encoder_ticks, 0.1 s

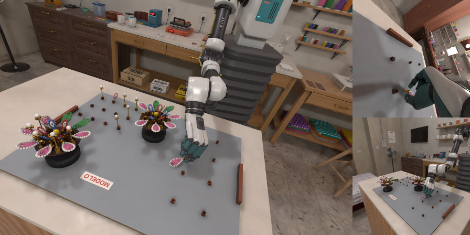R joints 28 5 69 10 -52 -42, 624 -283 32, 25 -33 -91, 85 52 4, 6, tips 15 31 124, 16 62 125, 7 43 74, -10 40 66, -21 39 59. Torso joints 459. Base. Camera 1015 -361 475, -80 5 -60, -7 98 16
2362,2104,2836,2156,1460,1567,6,15,31,124,16,62,125,7,43,74,-10,40,66,-21,39,59,459,0,0,2048

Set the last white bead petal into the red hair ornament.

2363,2106,2855,2156,1439,1570,7,15,31,124,16,62,125,7,43,74,-10,40,66,-21,39,59,459,0,0,2048
